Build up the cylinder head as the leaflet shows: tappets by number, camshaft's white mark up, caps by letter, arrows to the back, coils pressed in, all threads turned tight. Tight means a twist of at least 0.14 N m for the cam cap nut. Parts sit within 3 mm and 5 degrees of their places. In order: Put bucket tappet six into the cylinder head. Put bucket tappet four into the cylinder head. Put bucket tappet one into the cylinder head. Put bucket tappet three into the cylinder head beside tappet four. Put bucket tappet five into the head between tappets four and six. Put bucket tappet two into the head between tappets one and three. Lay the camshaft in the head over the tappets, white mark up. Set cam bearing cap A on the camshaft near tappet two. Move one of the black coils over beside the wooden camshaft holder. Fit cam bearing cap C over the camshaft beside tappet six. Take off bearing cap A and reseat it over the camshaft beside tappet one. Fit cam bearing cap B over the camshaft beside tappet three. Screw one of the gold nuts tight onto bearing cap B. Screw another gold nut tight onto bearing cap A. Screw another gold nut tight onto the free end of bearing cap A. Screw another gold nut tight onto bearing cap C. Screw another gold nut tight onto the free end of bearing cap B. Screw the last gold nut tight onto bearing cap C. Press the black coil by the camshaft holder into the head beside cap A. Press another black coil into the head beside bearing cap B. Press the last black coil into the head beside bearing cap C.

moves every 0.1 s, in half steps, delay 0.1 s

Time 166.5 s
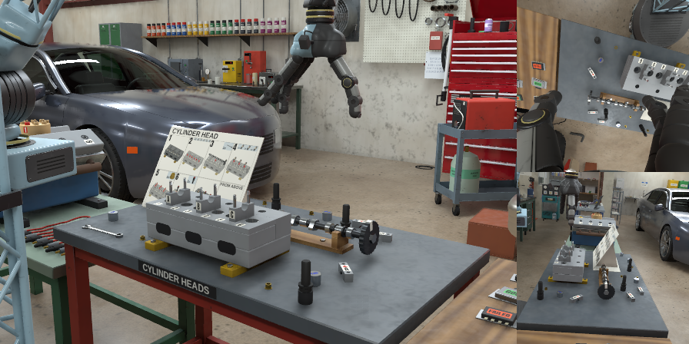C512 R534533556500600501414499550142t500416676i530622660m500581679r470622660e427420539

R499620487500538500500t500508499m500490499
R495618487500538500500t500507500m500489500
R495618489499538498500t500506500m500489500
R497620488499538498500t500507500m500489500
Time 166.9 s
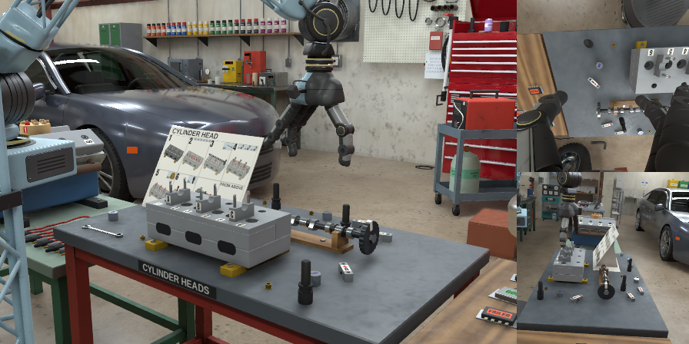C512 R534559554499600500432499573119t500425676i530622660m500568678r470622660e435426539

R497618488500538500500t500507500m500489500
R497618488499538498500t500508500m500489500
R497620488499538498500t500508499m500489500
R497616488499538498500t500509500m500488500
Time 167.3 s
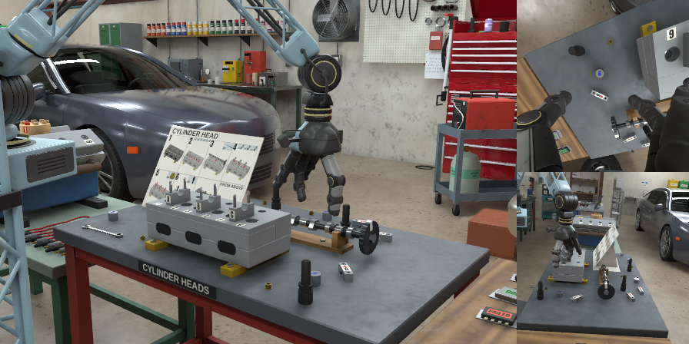C512 R533585551499600500456500590098t500433676i530622660m500555678r470622660e446436542

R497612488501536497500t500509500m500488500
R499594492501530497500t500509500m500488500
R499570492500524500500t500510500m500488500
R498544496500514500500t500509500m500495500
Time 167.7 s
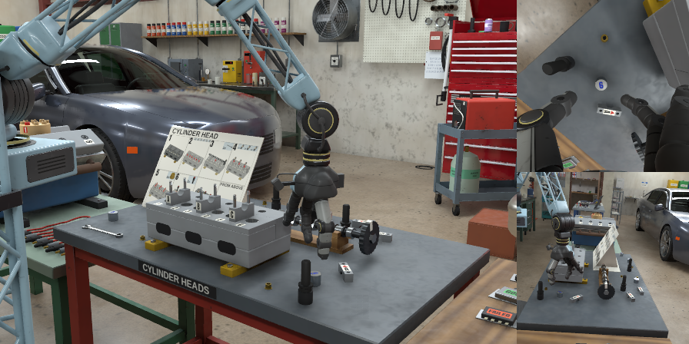C512 R533607549500600500480500598074t500443676i530622660m500541678r470622660e457448544

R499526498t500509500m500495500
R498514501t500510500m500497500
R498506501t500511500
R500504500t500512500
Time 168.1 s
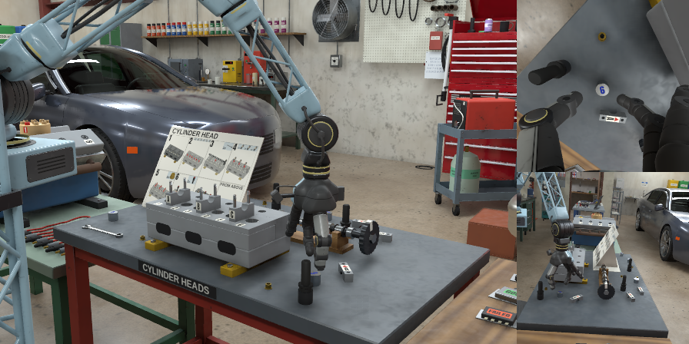C512 R533613548500600500484500599058t500453676i530622660m500535678r470622660e460452544

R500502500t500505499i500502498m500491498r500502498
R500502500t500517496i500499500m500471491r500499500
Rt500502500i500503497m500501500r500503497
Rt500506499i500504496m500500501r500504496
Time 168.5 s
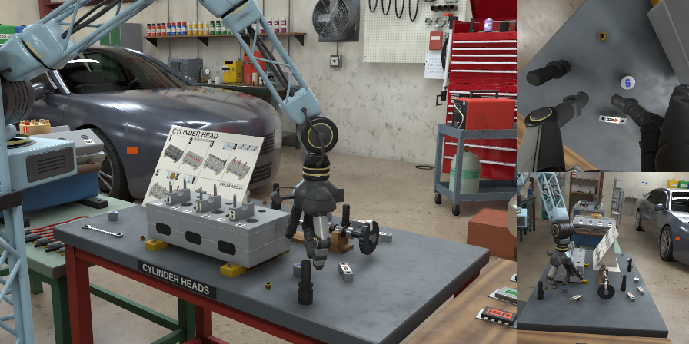C512 R533613548500600500484500599029t500466675i530619662m500518674r470619662e460453544

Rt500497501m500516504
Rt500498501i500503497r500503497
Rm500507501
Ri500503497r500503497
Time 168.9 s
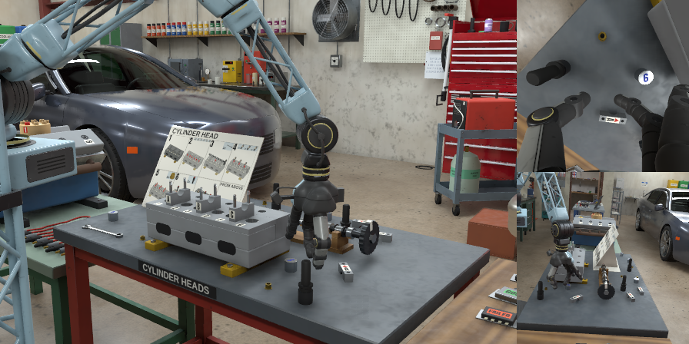C512 R533613548500600500484500599041t500466675i530619662m500530677r470619662e460453544

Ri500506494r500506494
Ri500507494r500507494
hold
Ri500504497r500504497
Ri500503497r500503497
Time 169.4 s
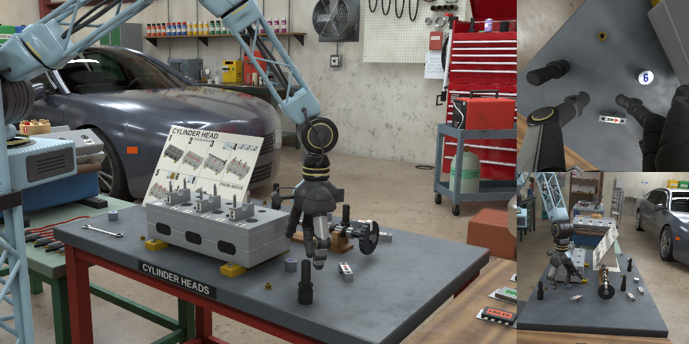C512 R533613548500600500484500599045t500465676i530623659m500533678r470623659e460453544

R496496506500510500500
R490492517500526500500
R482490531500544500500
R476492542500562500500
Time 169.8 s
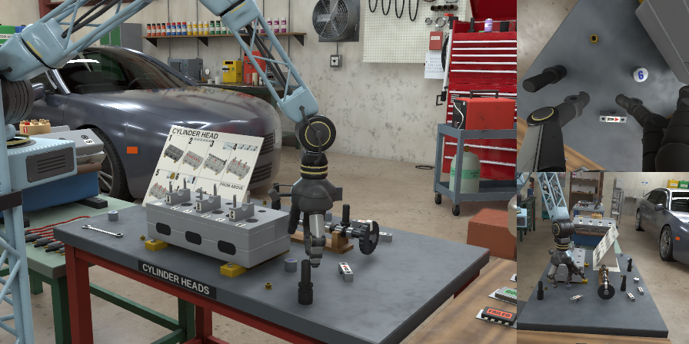C512 R531612551500600500497500600045t500465676i530625657m500533678r470625657e460452547

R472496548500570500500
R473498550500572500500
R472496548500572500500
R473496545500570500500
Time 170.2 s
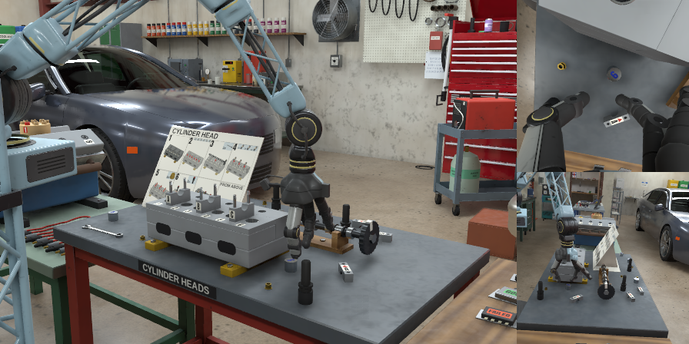C512 R526611561500600500548500588045t500465676i530625657m500533678r470625657e457449560

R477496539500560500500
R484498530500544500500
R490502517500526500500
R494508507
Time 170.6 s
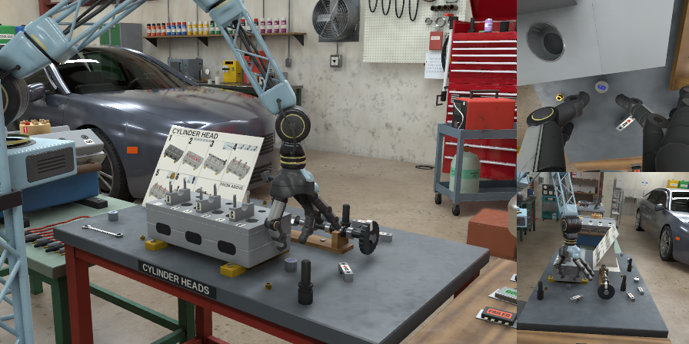C512 R521611568501600500578499562045t500465676i530625657m500533678r470625657e454447571

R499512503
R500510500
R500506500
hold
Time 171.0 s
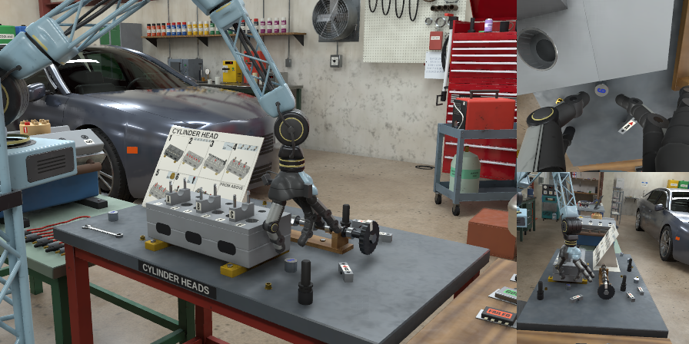C512 R521613569501600500580500561045t500465676i530625657m500533678r470625657e454448573

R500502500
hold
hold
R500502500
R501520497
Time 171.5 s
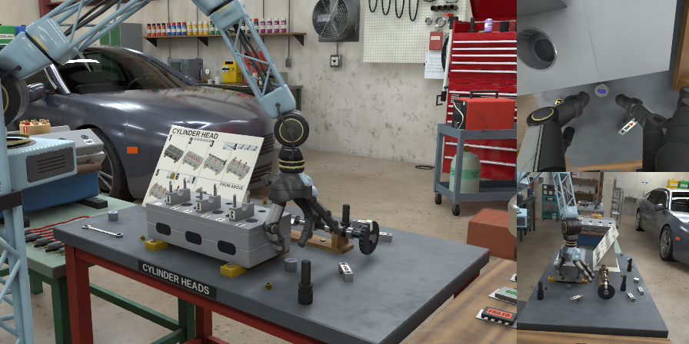C512 R521613569501600500579499561045t500465676i530625657m500533678r470625657e455448573

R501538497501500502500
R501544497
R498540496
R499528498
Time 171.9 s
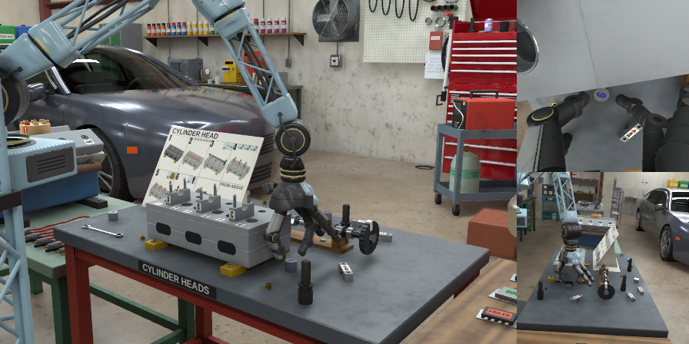C512 R521620568500600500579500561045t500465676i530625657m500533678r470625657e458453572

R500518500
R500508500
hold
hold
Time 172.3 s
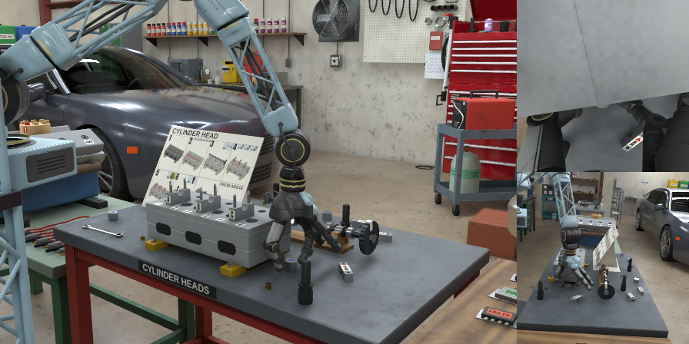C512 R521625568500600500579500561045t500465676i530625657m500533678r470625657e460456572

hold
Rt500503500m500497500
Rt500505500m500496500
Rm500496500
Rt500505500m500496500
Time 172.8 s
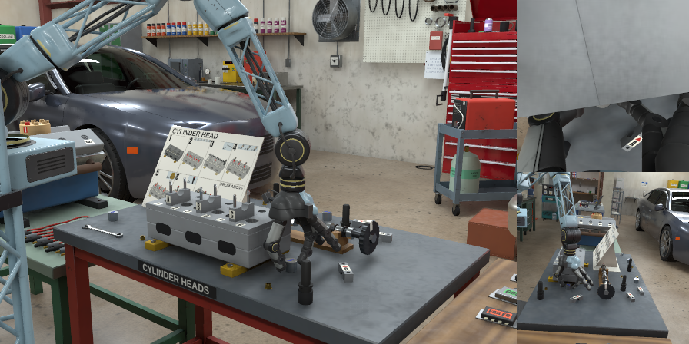C512 R521624568500600500579500561041t500466676i530625657m500531678r470625657e460456572

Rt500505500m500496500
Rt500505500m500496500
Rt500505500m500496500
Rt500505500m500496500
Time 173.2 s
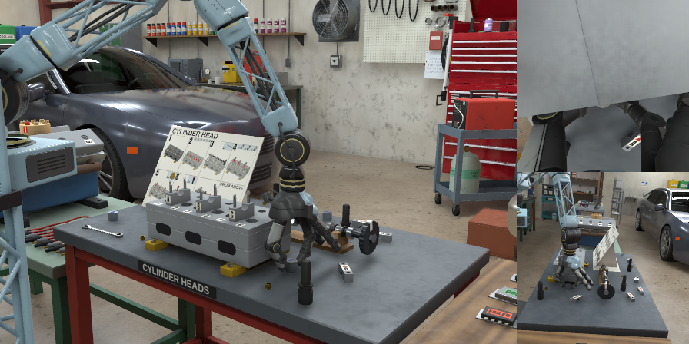C512 R521624568500600500579500561030t500473676i530625657m500526678r470625657e460456572

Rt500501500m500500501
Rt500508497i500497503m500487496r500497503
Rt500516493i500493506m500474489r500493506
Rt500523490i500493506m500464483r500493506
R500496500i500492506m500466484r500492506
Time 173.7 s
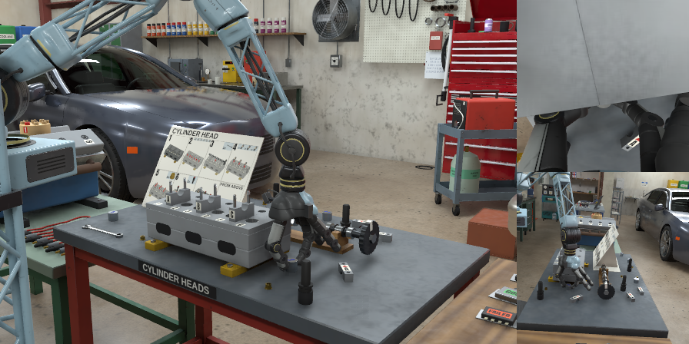C512 R521624568500600500579500561025t500475675i530622659m500524678r470622659e460456572

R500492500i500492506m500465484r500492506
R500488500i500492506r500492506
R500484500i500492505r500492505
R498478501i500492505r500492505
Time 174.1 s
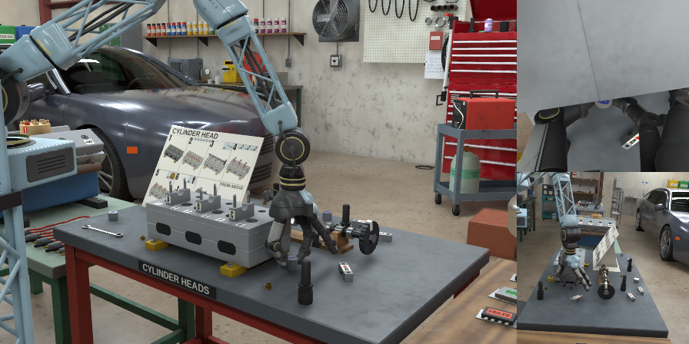C512 R521623568500600500579500561024t500476675i530613667m500523677r470613667e460455572

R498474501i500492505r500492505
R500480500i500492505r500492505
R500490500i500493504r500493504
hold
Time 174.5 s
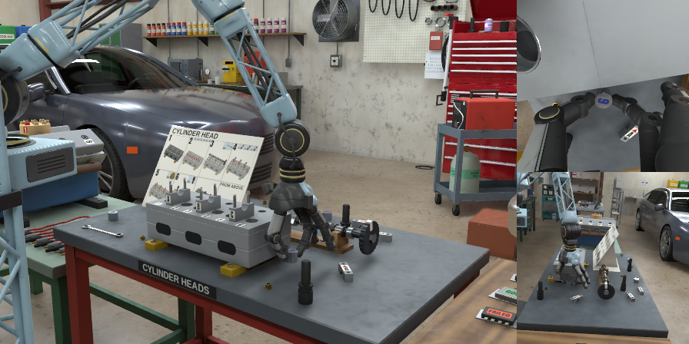C512 R521619568500600500579500561024t500476675i530604672m500523677r470604672e458452572

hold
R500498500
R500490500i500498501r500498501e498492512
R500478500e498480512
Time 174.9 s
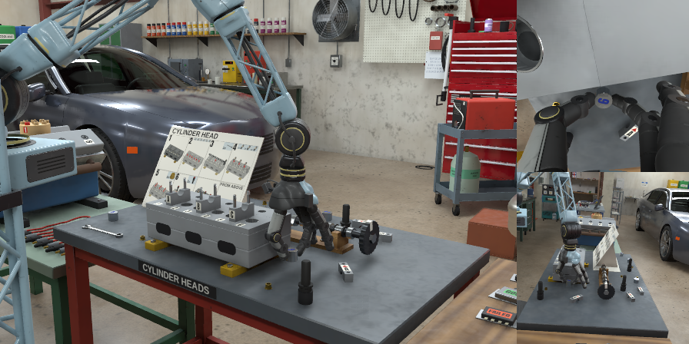C512 R521618568500600500579500561024t500476675i530599675m500523677r470599675e457451572

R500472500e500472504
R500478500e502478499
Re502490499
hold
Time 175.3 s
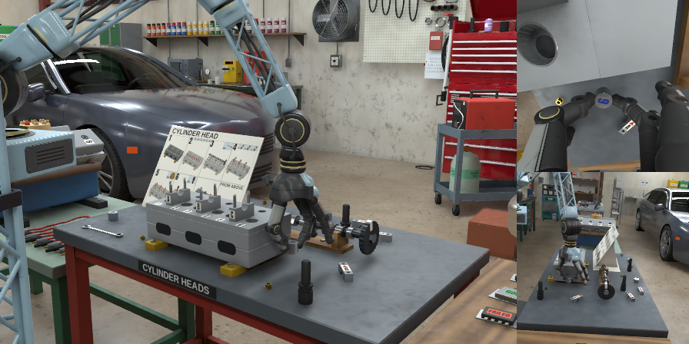C512 R521613568500600500579500561024t500476675i530598676m500523677r470598676e457447573

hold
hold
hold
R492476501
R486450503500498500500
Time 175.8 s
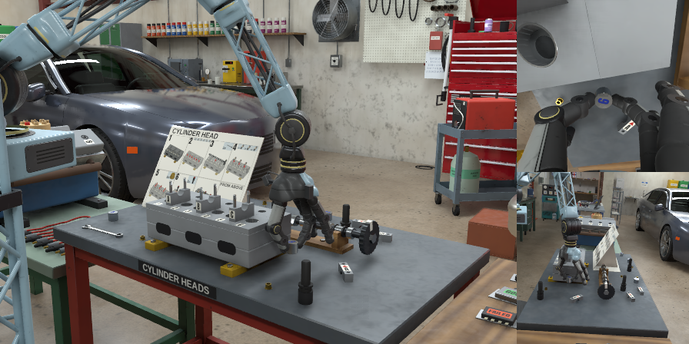C512 R521613568500600500579500561024t500476675i530597676m500523677r470597676e457447573

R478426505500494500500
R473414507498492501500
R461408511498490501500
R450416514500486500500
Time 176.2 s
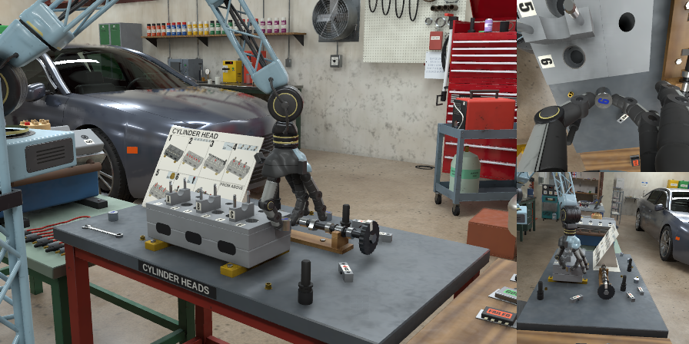C512 R516597569500600500576500564024t500476675i530597676m500523677r470597676e448436573

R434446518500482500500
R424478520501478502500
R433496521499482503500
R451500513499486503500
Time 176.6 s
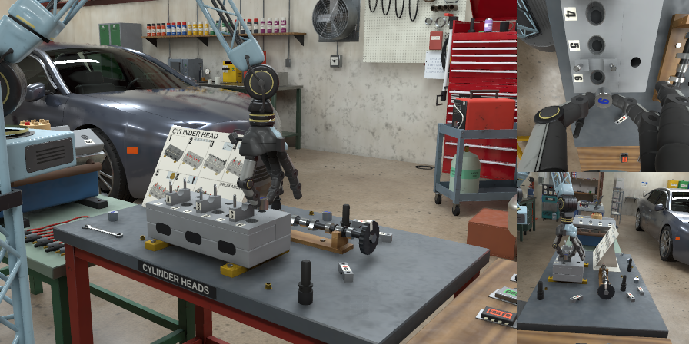C512 R502587574500600500567499575024t500476675i530597676m500523677r470597676e435423572

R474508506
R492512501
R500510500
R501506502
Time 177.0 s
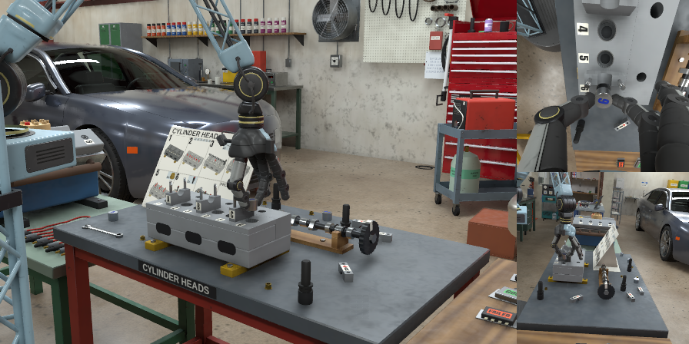C512 R497588575500600500563500577024t500476675i530597676m500523677r470597676e433421573

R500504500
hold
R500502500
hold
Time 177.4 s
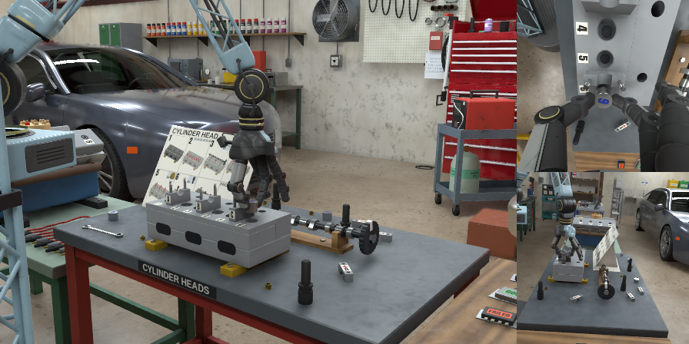C512 R497589575500600500563500577024t500476675i530597676m500523677r470597676e434422573

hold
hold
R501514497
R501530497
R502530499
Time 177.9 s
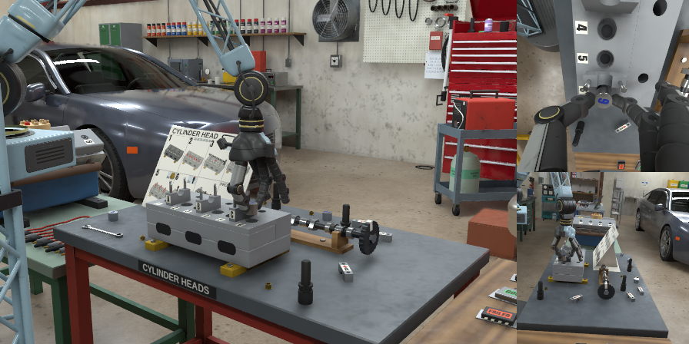C512 R497592575500600500563500577024t500476675i530597676m500523677r470597676e435423573

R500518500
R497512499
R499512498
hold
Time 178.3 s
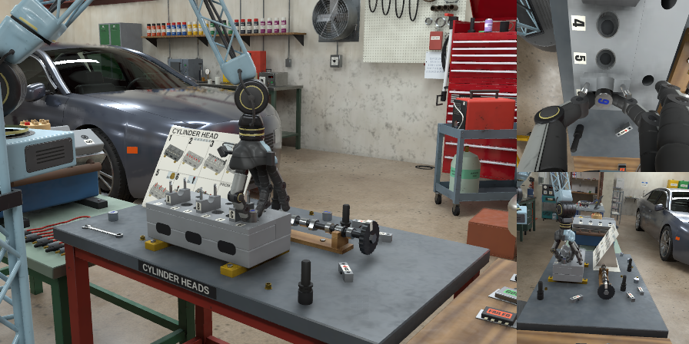C512 R497595574500600500564500577024t500477675i530597676m500524677r470597676e438426573

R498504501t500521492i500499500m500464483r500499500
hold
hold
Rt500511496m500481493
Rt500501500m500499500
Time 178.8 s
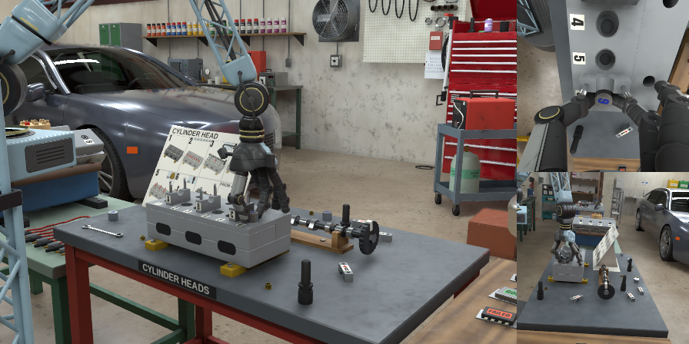C512 R497596574500600500564500577024t500476675i530596676m500523677r470596676e439426573

Rt500499500m500501500
hold
Rt500499500
Rm500501500
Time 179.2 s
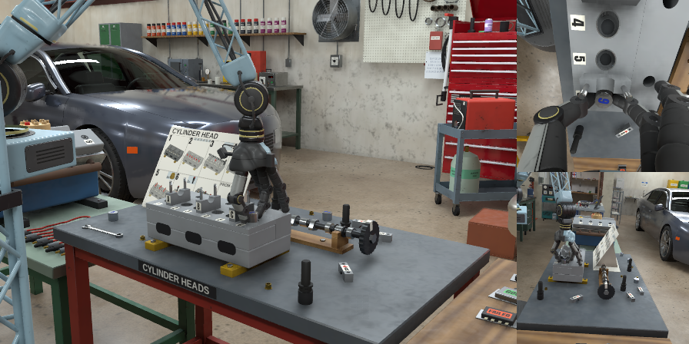C512 R497596574500600500564500577028t500475675i530596676m500526678r470596676e439426573

Rt500495500i500502499m500504500r500502499
Rt500490500i500514492m500509500r500514492
Rt500488500i500519489m500510500r500519489
Rt500488501i500519488m500509501r500519488
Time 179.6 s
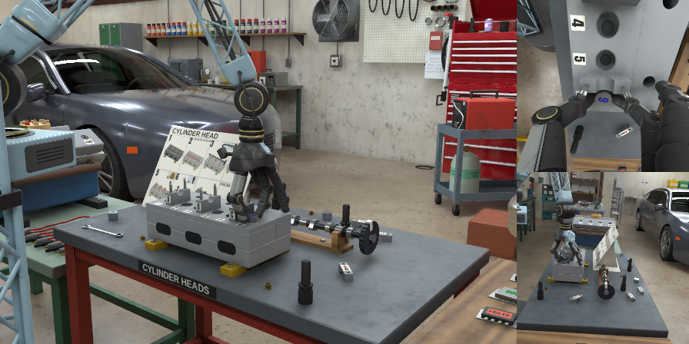C512 R497596575500600500563500577034t500471675i530600674m500529677r470600674e439426573

Rt500491501i500515489m500506501r500515489
Rt500497500i500511491m500501500r500511491
Rt500511498i500503498m500486497r500503498
Rt500521495i500494505m500472492r500494505
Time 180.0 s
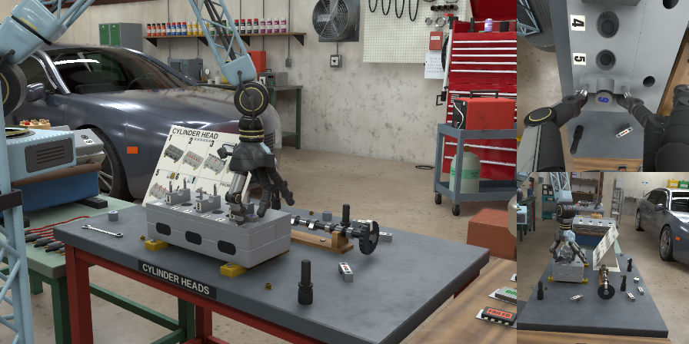C512 R497596574500600500563500577051t500460676i530621660m500535678r470621660e439426573

Rt500526492m500465487
Rt500495502i500504496m500510503r500504496
Rt500489503m500516504
Rt500488504m500518505
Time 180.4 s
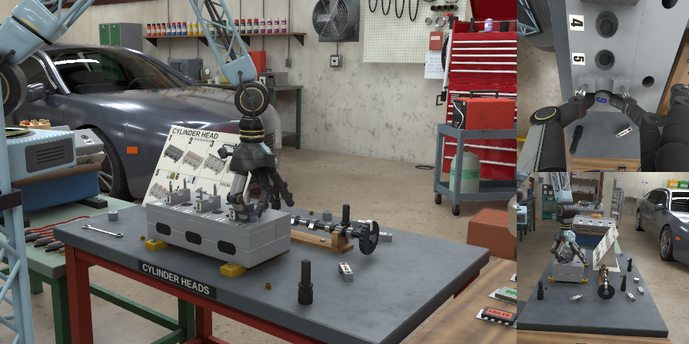C512 R497596575500600500563500577024t500474673i530616664m500521674r470616664e439426573

Rt500494502m500509502
Rt500497501
R500500500t500498500
R500498500
R501480502t500500499m500501500
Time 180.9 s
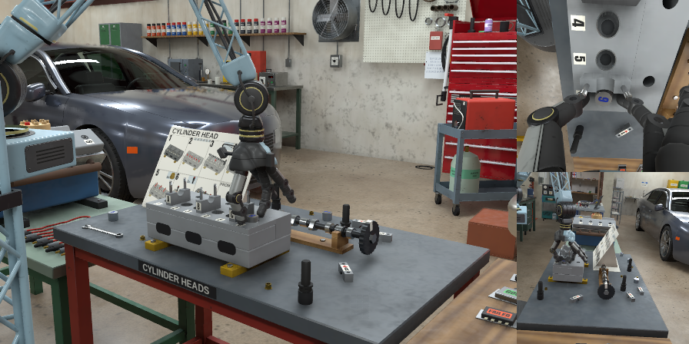C512 R497596574500600500564500577048t500464676i530625657m500535678r470625657e439426573

R499450503m500499500
R499420509m500497500
R498396516t500501500m500497499
R497386529
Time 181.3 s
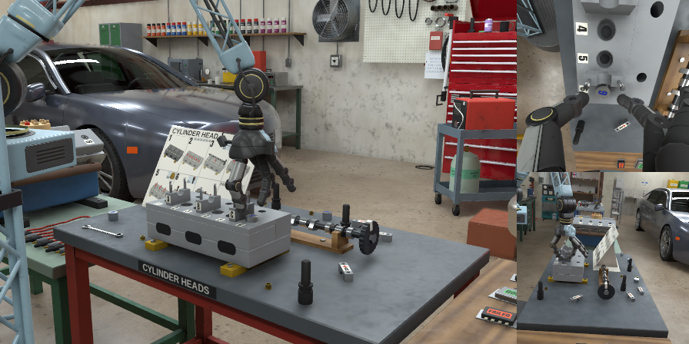C512 R497586575500600500564500577048t500464676i530625657m500535679r470625657e432420572

R494386543500500500500
R493404568
R490430593
R492458613
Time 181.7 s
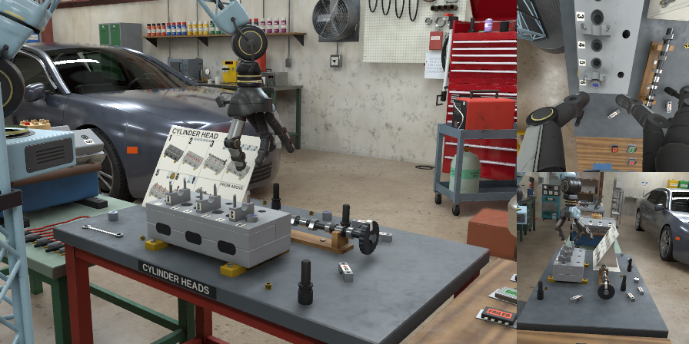C512 R496563585501600501564499577046t500464676i530625657m500533678r470625657e416410573

R489480623
R488494626500502500500
R488498626
R488498626
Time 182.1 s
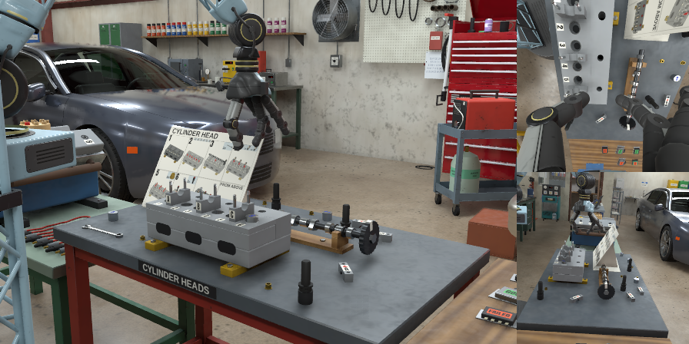C512 R494557607500600500564500577045t500464676i530625657m500533678r470625657e411410583

R488500626
R490502625
R490500625
R490500625502502499500
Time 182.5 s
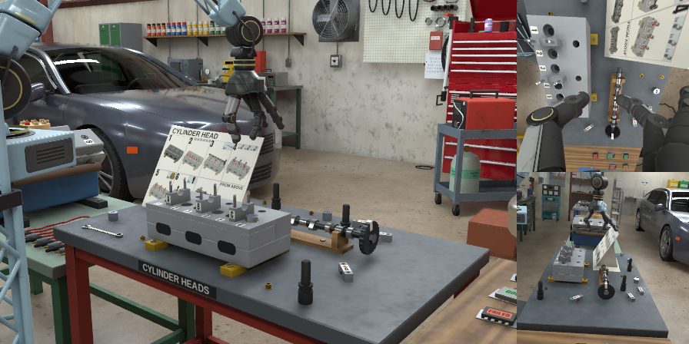C512 R492557638500600499564500577045t500464676i530625657m500533678r470625657e412415595

R488500624
R488500624
R488500626
R488500626
